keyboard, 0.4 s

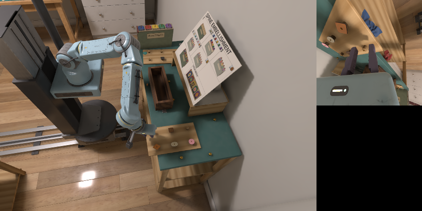R -33 821 369, 35 94 -2, -91 35 24, 28. Base. Camera 1670, 3 83 55, 100 -4 0

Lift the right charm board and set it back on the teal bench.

> a15 f1 s15 k3 q12 l9
